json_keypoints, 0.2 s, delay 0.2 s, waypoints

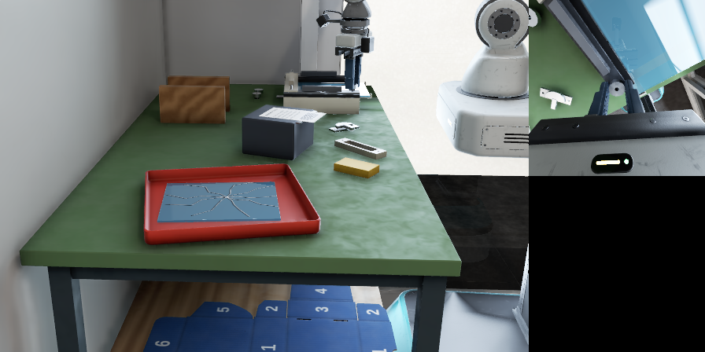R 379 -57 75, -1 0 -100, -43 -90 0, 23. Base. Camera 435 1506 402, 9 -93 -34, -99 -10 0
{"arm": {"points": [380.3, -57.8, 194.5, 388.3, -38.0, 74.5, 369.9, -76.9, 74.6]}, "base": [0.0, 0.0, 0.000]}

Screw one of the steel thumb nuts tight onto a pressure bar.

{"arm": {"points": [380.2, -57.3, 194.3, 388.9, -41.6, 74.2, 369.4, -73.4, 74.4]}, "base": [0.4, 0.0, 0.000]}
